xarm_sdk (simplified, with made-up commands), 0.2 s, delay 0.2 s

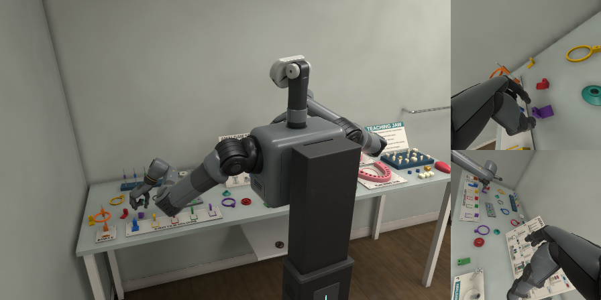R 481 -201 1169, 0 0 -100, 77 64 0, 96, tips 17 -13 122, 29 106 123, 6 107 125, -18 107 121. L 559 503 913, 0 1 -100, 4 -100 -1, 16, tips 17 -24 123, 26 -69 125, 6 -44 75, -13 -40 66. Base. Camera -822 576 1754, 86 -32 -40, -37 -93 -4
right.set_servo_cartesian([481.2, -200.6, 1169.1, -179.9, -0.3, 129.8])
right.set_gripper_position(850)
right.move_thumb(16.9, -12.8, 121.9)
right.move_index(29.1, 106.0, 123.5)
right.move_middle(5.6, 107.1, 124.6)
right.move_ring(-18.0, 106.9, 121.1)
left.set_servo_cartesian([558.7, 502.9, 912.6, -179.5, -0.1, 2.4])
left.set_gripper_position(142)
left.move_thumb(16.9, -23.7, 123.4)
left.move_index(25.5, -68.9, 124.9)
left.move_middle(5.6, -43.6, 74.8)
left.move_ring(-13.1, -40.2, 66.3)
base.move(0.0, 0.0, 0.0)

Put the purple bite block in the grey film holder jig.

right.set_servo_cartesian([480.8, -200.5, 1169.3, -179.9, -0.3, 129.8])
right.move_thumb(16.8, -12.7, 121.9)
right.move_index(29.1, 105.9, 123.5)
right.move_middle(5.6, 107.0, 124.6)
right.move_ring(-18.0, 106.8, 121.1)
left.set_servo_cartesian([558.0, 506.0, 906.7, -179.5, -0.2, 2.5])
left.set_gripper_position(144)
left.move_thumb(17.1, -23.7, 123.4)
left.move_index(25.2, -68.9, 124.9)
left.move_middle(5.6, -43.6, 74.9)
left.move_ring(-13.2, -40.2, 66.4)
